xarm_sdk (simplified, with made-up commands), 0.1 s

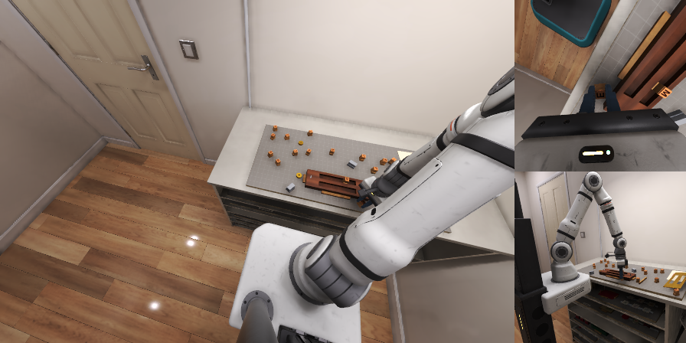R 366 -183 905, 0 0 -100, 80 59 0, 18. Base. Camera -9 168 1574, 52 14 -84, 26 -97 0
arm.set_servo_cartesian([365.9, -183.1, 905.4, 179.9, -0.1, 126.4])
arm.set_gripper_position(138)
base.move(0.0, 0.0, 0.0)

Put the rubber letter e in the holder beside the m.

arm.set_servo_cartesian([367.9, -180.9, 926.8, 179.9, -0.1, 125.4])
arm.set_gripper_position(0)
